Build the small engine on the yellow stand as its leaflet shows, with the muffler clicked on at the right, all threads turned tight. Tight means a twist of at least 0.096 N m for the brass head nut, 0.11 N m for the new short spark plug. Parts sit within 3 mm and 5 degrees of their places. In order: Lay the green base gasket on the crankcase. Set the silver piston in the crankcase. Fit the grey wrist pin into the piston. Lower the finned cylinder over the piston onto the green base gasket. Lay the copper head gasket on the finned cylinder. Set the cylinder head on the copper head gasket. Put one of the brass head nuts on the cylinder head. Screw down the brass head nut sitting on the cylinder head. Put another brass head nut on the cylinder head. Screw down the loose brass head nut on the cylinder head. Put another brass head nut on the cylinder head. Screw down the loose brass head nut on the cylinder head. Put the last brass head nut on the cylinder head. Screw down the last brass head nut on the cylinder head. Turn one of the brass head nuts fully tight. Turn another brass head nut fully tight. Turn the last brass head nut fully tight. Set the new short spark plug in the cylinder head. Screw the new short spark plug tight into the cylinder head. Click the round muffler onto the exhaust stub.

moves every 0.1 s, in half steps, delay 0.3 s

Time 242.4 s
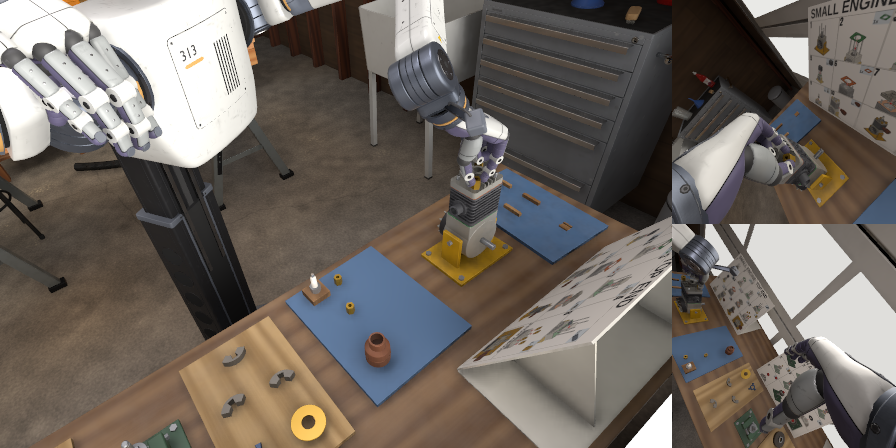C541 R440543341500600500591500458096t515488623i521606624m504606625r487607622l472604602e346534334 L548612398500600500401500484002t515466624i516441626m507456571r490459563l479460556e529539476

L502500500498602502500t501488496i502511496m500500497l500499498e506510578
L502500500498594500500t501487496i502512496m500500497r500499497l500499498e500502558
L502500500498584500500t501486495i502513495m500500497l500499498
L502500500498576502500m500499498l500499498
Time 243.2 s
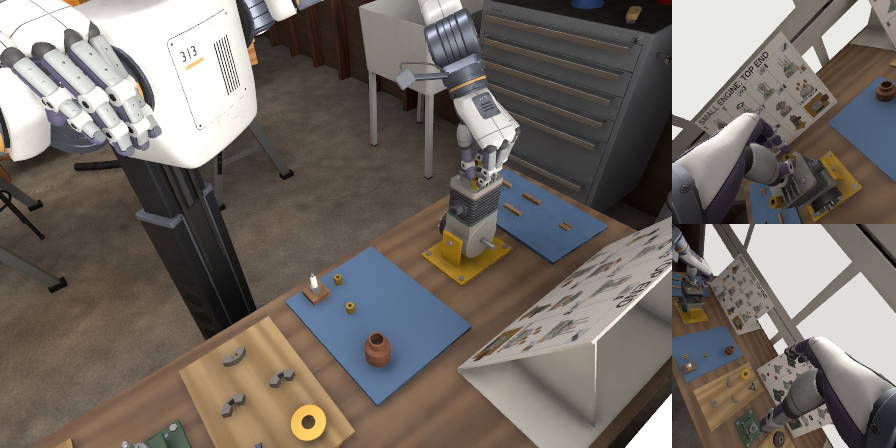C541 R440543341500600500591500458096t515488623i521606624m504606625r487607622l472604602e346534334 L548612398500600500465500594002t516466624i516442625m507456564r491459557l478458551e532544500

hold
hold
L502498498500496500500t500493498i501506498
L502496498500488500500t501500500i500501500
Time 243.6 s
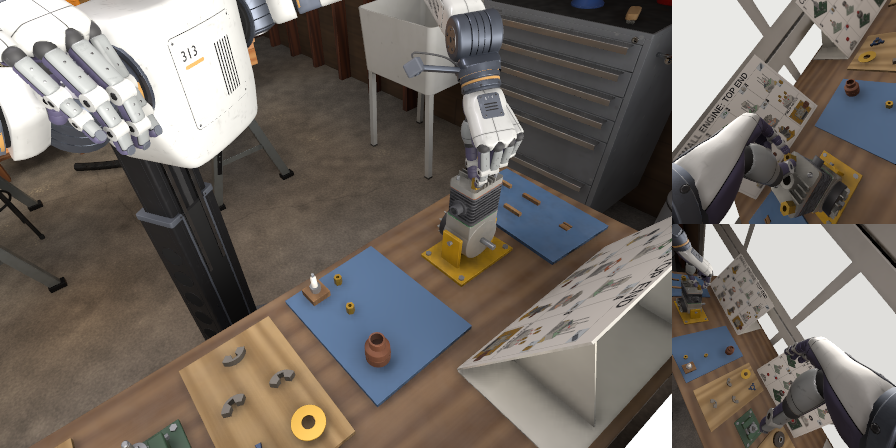C541 R440543341500600500591500458096t515488623i521606624m504606625r487607622l472604602e346534334 L548612398500600500485500599003t517466624i516442625m507455563r490458556l478458551e532548501

L502494498502466500500t500502500i500498500
L502494498502442500500t500502500i500497500e494466490
L498494500500430500500
L498496500500420500500
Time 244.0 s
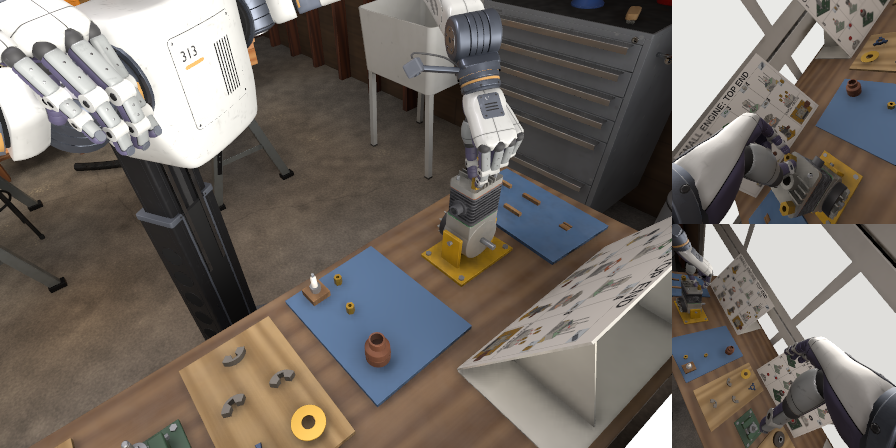C541 R440543342500600500591500458096t515488623i521606624m504606625r487607622l472604602e346534334 L548612398500600500478500598005t517468624i516442625m507455563r490458556l478458551e532545501

L500496500500412500500i499498500m500500501r500500501l500500501
L500498500500404500500t499500500i499498500m500501505r500502503l501502503
L500500500500394500500i499498500m500501504r500501506l500501503e490482416
L498500498502386500500t499501500m499501507r500500504l500502505
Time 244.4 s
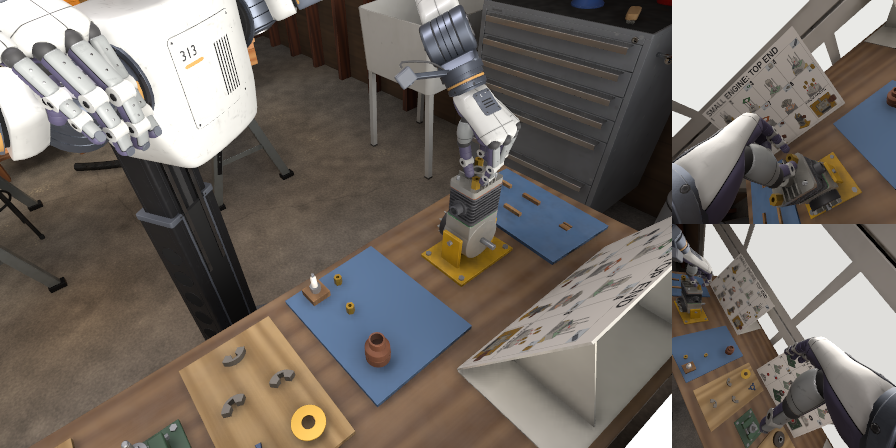C541 R440543342500600500591500458096t515488623i521606624m504606625r487607622l472604602e346534334 L548610398500600500428500569007t517469624i516439625m507455563r490458557l478458551e531539495

L498502498502384500500t499501500m499500504r500500503l500501503
L496504500502384500500m500499504r500500502l500500503e479510395
L498508500502384500500m500500502r500500502l501500502
L498508500502400500500m500500502r500500502
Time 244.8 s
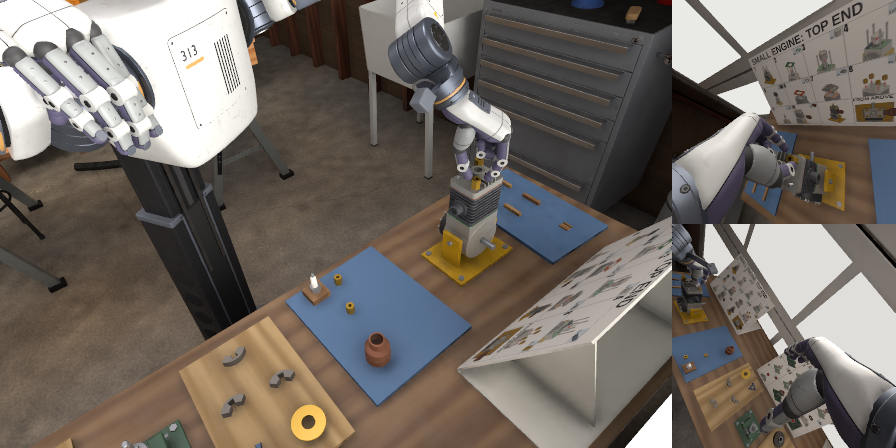C541 R440543341500600500591500458096t515488623i521606624m504606625r487607622l472604602e346533334 L548610398500600499400500498008t516470624i515436625m506457570r490459562l478461556e529538478

L496506500502442502500m500500502r500500502l501500501
L498502502502480502500m500500502l500500501
L498502502m500500502r500500501
hold
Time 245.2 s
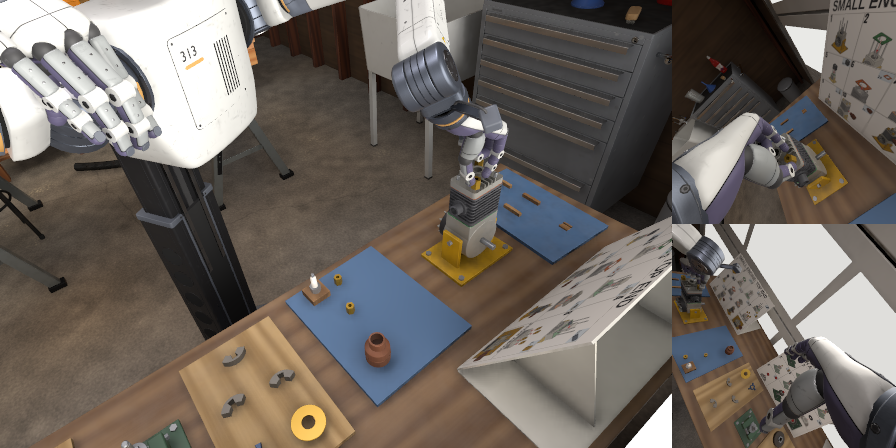C541 R440543341500600500591500458096t515488623i521606624m504606625r487607622l472604602e346533334 L548611398501600500420500439009t516470624i515436625m506457572r490459564l479461558e525542462

Lt499495500i500504500
L500502500500502500500
L500504500i501505500
L500504500500502500500t500496500i500500499
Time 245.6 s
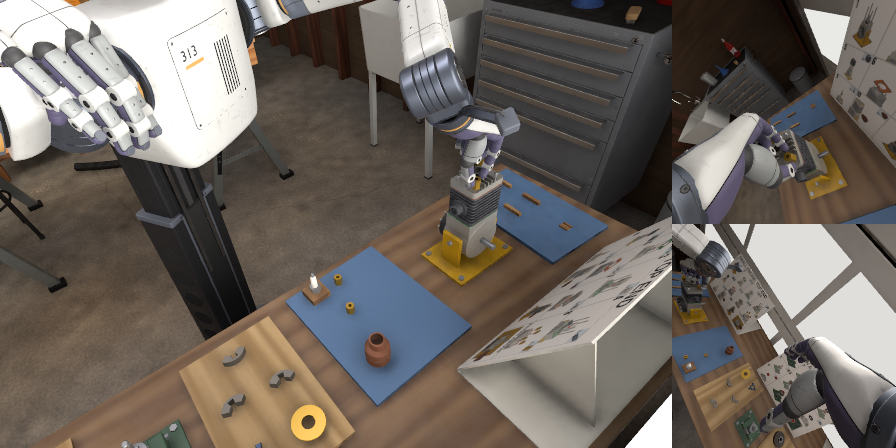C541 R440543342500600500591500458096t515488623i521606624m504606625r487607622l472604602e346534334 L548611398500600500422500437007t515469624i515437625m507457574r490459566l478461559e525542461

L500502500500504500500t500499499i500502499
L500502500500506500500t501494498i501508498m500500499r500500499
L502500500500524500500t501489496i502513496m500500497r500500497l501500497e504486518
L502500500498564502500t501487495i502515495
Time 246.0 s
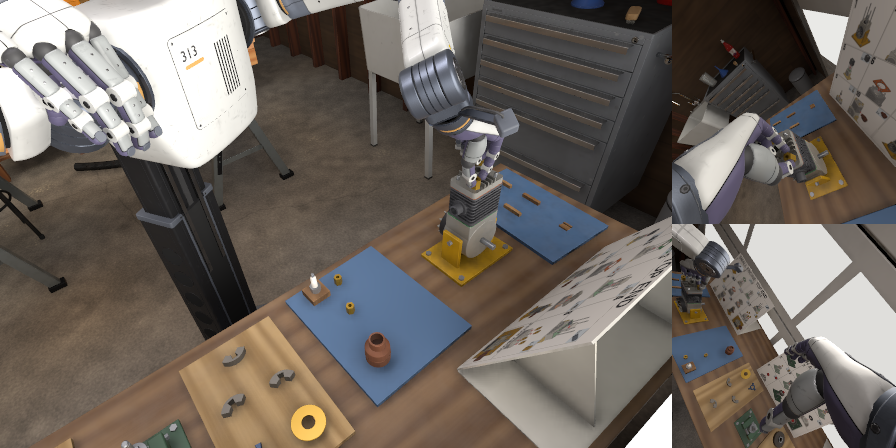C541 R440543342500600500591500458096t515488623i521606624m504606625r487607622l472604602e346534334 L548612398500600500422500438003t515466625i515439625m507456574r490459566l478461559e525542462

L500500500498598502500m500500497r500500497e520474579
L500500502498612500500m500500497r500500497l501500498
L500500500500614500500t503487496i502513496m500500497l501500498
L500500500500614500500i502512496m500500497r500500497l500500498e515502600
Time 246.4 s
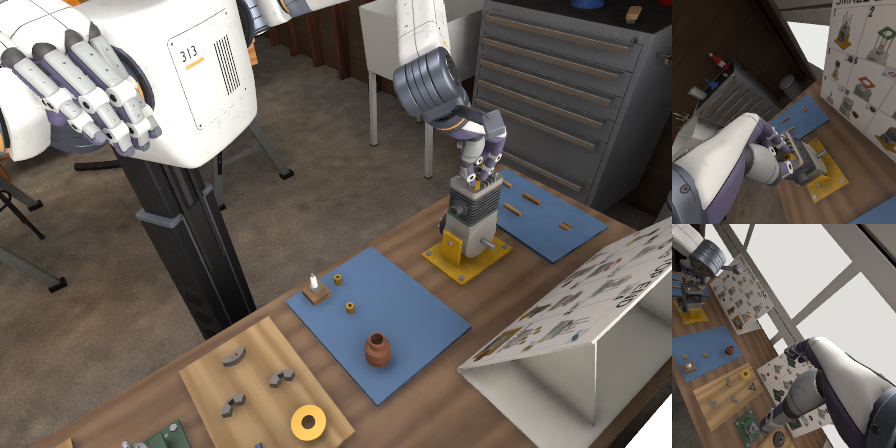C541 R440543341500600500591500458096t515488623i521606624m504606625r487607622l472604602e346534334 L548612398499600500403499474001t514465623i516441625m507456571r490459562l479460556e527539471

L500500500498612500500
L500500500498602500500t502486496m500500497r500499497l500500498e506508578
L502500500498592500500e503506556
L502500500500584500500m500500497r500499498l500499498
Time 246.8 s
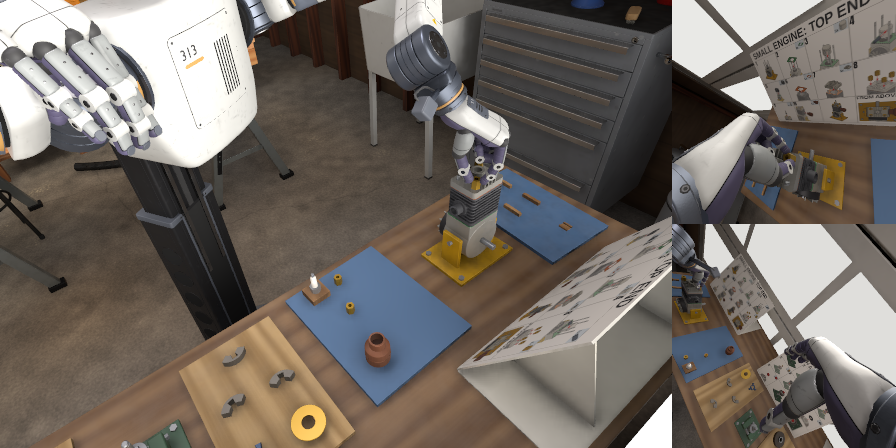C541 R440543342500600500591500458096t515488623i521606624m504606625r487607622l472604602e346534334 L548612398500600501414500551002t515466624i516441625m507456568r490460559l479460554e531539491

L502500498500578502500
L502500498498574502500m500499498r500499499l500499499
L502500498498556500500
L502500500498530500500
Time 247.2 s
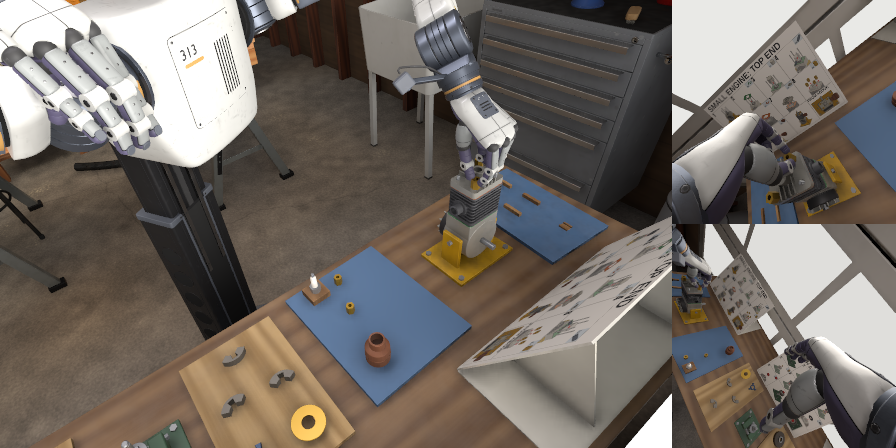C541 R440543342500600500591500458096t515488623i521606624m504606625r487607622l472604602e346534333 L548612398500600501454499589002t515465624i516441625m507456565r490459557l478460552e531542500

hold
hold
hold
L502500498500496500500t500493498i501506498
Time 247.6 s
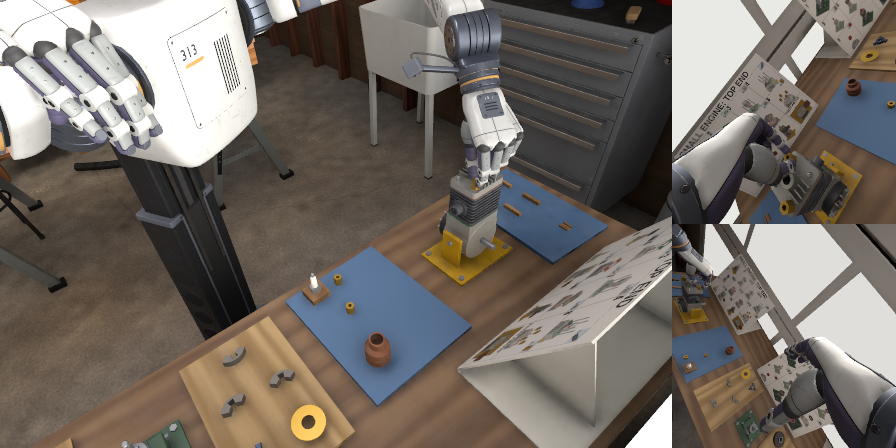C541 R440543342500600500591500458096t515488623i521606624m504606625r487607622l472604602e346534333 L548612398500600499484501599002t516466624i516442625m507455563r490458556l478459551e532547502

L502498498500488500500t501500500i500501500
L502496498502466500500t500502500i500498500
L500494498502442500500t500503500i500496500e494468488
Re496496506 L498494498500430500500
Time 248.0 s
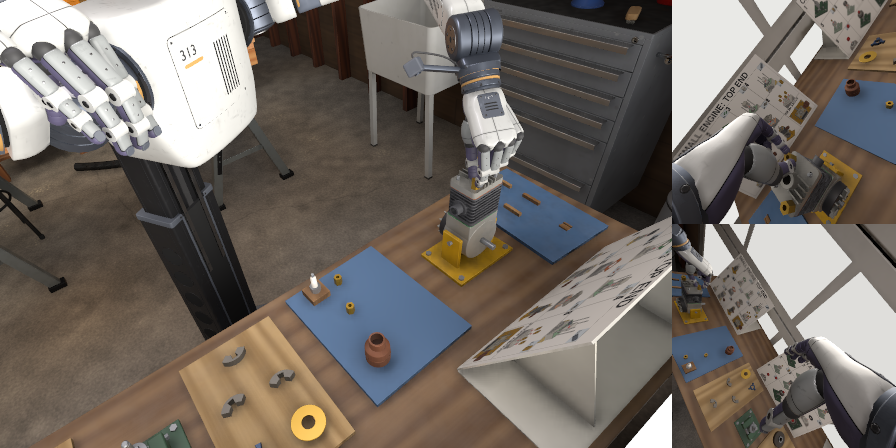C541 R440543342500600500591500458096t515488623i521606624m504606625r487607622l472604602e346534334 L548612398500600499481501598004t516467624i516441625m507455563r490458556l478459551e532547501

L498496500500420500500
L500494500500412500500i499499500m500501503r500501502l500501502
L500496500500404500500t499500500m500502504r500503503l500501504
L500500500500394500500t499501500m500503505r500501506l500501503e490482418
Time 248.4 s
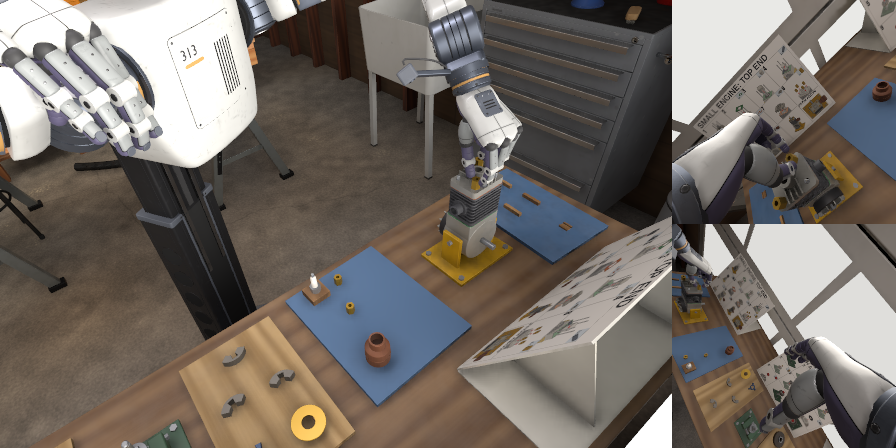C541 R440543341500600500591500458096t515488623i521606624m504606625r487607622l472604602e346533334 L548611398500600500440500580008t516470624i516438625m507455563r490458556l478459551e531540498

L498502500502386500500i500499500m499500506r500500504l501501505
L498502498502384500500r500501503e481494391
L498504498502384500500m500499504r500500502l501500504
L498508500502382502500r500500502l500500502e477524397
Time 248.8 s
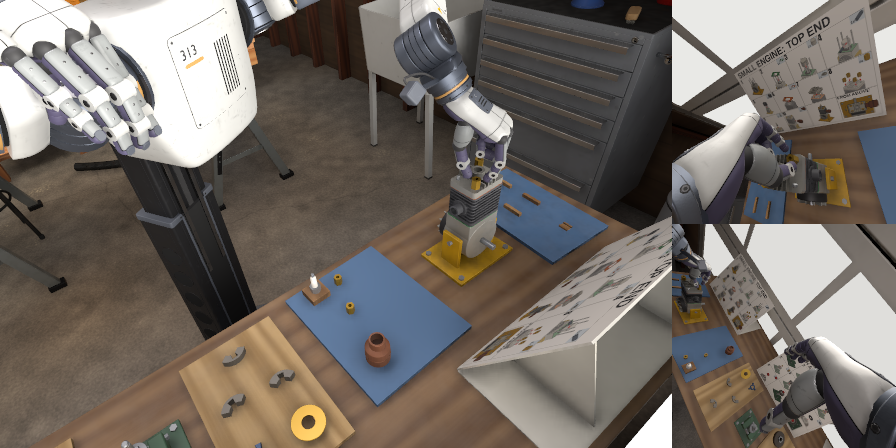C541 R440543342500600500591500458096t515488623i521606624m504606625r487607622l472604602e346533334 L548610398500600499404500529008t516470624i515437625m507458568r490460561l478460555e529537483

L496510500502398502500m500500502r500500502e478530415
L496506500502442502500r500500502e485516450
L498502502502480500500
hold
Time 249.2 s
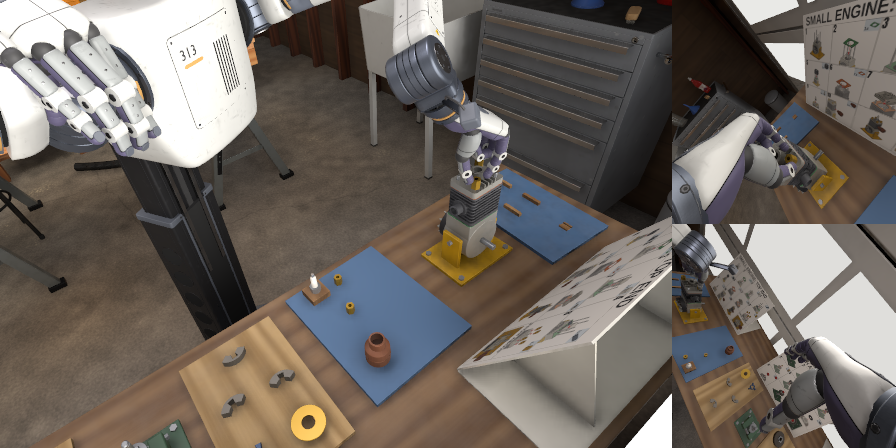C541 R440543341500600500591500458096t515488623i521606624m504606625r487607622l472604602e346533334 L548611398500600499417500444009t516470624i515436625m507457573r490460564l479461559e525540464

L498500502
Lt499495500i500504500m500500501
L500504498500502502500
L500506500t500495500i500504500
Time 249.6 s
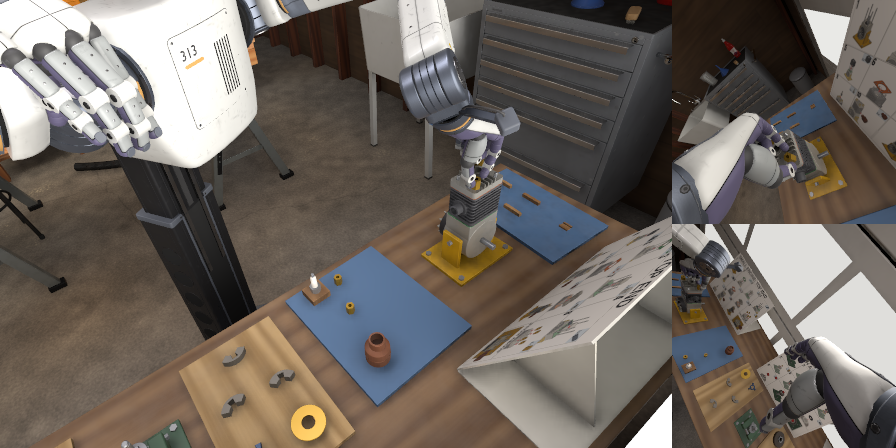C541 R440543342500600500591500458096t515488623i521606624m504606625r487607622l472604602e346533334 L548611398500600500423500437009t516470624i515436625m506457574r490460566l479461559e525541461

L500504500500502500500t500495500i500499500
L500502502500504500500t500499500i500501500
L500500502500508500500t501495498i501506498m500500499
L502500502500524500500t501491496i502512496m500500497r500500497l500500498
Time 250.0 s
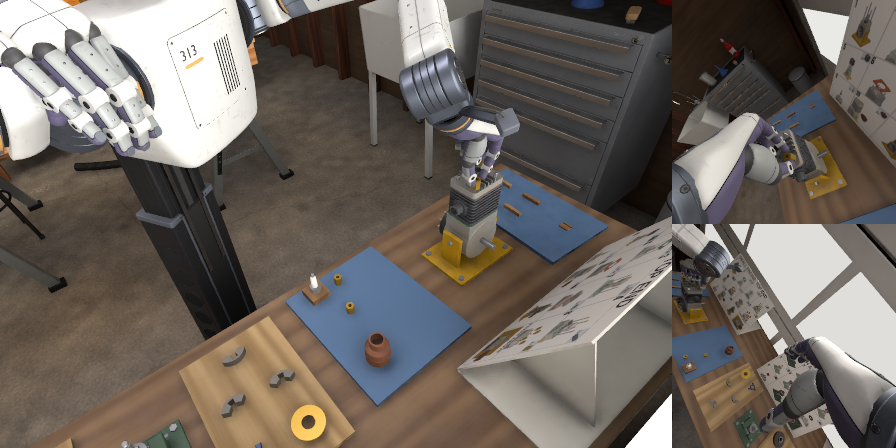C541 R440543341500600500591500458096t515488623i521606624m504606625r487607622l472604602e346533334 L548612398500600500422500438003t515465625i515438626m506457574r490460566l479461559e525541461

L502500500500564500500t501486495i503515495l501500497
L502500500500598500500m500500497r500500497e520478577
L500498500498612500500i502513496m500500497r500500497l501499497
L500500500498614500500i501512496m500500497e519492601
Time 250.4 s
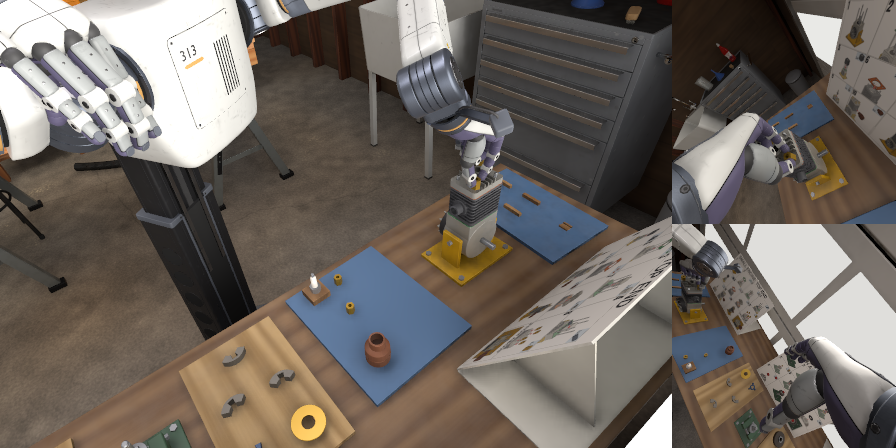C541 R440543341500600500591500458096t515488623i521606624m504606625r487607622l472604602e346533334 L548612398500600500415500448001t515465624i516440625m506457573r490460564l479461558e526540466

L502500500500614500500m500500497r500500497l500500498
L502500500500610500500m500500497r500500497l500500498e512510594
L502500500498600502500e506510576
L502500500498590502500m500500497r499499498l500499498e501502556
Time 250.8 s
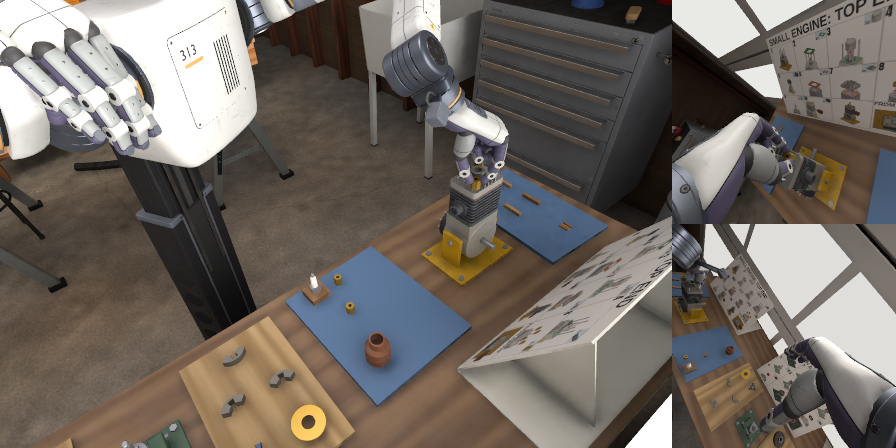C541 R440543342500600500591500458096t515488623i521606624m504606625r487607622l472604602e346533334 L548612398500600500403500525001t515465624i516441625m506457569r491460561l479460555e530538486

L502500500498582502500
L502500498498574500500
L502500498498570500500m500499498r500499499l500499499
L502498498498560500500
